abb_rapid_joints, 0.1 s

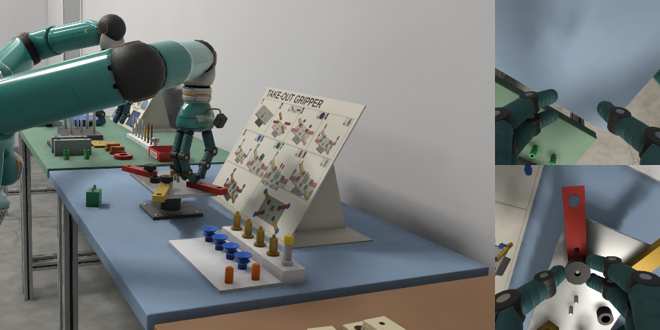R joints 128 59 -81 94 107 -92 -149, 525 -110 950, 0 1 -100, -84 -54 0, 20, tips 0 -21 146, 12 17 148, -12 16 147. L joints 134 104 -81 121 -64 101 -94, 392 335 1005, 0 0 -100, -78 -63 0, 41, tips 0 30 145, 12 -29 146, -12 -29 146. Torso joints 366. Base. Camera 250 -1367 1217, 29 94 -19, 96 -29 5
T_ROB_R: MoveAbsJ [128.3,58.5,-81.0,94.4,107.1,-91.7,-148.5], vmax, fine, tool0;
T_ROB_R: g_MoveTo 19.8;
T_ROB_R: Set_thumb [0.0,-20.5,146.0];
T_ROB_R: Set_index [11.5,16.9,147.6];
T_ROB_R: Set_middle [-11.5,15.8,147.3];
T_ROB_L: MoveAbsJ [134.0,104.5,-81.1,120.6,-64.3,100.8,-93.9], vmax, fine, tool0;
T_ROB_L: g_MoveTo 41.4;
T_ROB_L: Set_thumb [0.0,29.8,145.3];
T_ROB_L: Set_index [11.5,-28.8,146.2];
T_ROB_L: Set_middle [-11.5,-28.5,146.4];
Set_torso [366.1];
Set_base [0.0,0.0,0.0];

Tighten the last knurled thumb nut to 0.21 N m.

T_ROB_R: MoveAbsJ [128.9,58.7,-81.9,94.5,107.4,-91.1,-125.7], vmax, fine, tool0;
T_ROB_R: g_MoveTo 2.2;
T_ROB_R: Set_thumb [0.0,0.5,137.0];
T_ROB_R: Set_index [11.5,1.9,140.6];
T_ROB_R: Set_middle [-11.5,2.8,141.3];
T_ROB_L: g_MoveTo 41.2;
T_ROB_L: Set_thumb [0.0,29.3,145.8];
T_ROB_L: Set_index [11.5,-29.0,146.2];
T_ROB_L: Set_middle [-11.5,-27.9,146.7];
Set_base [0.1,0.0,0.0];
